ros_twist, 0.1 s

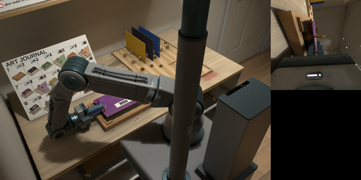R 421 173 63, 1 -100 -3, -1 -3 100, 9. Base. Camera -352 448 863, 64 -39 -66, -56 -83 -5

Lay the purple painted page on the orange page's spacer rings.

twist: {linear: {x: 0.002, y: 0.057, z: -0.001}, angular: {x: 0.00, y: 0.00, z: 0.00}}
gripper: {position: 0.016}
cmd_vel: {linear: {x: 0.000, y: 0.000}, angular: {z: 0.00}}
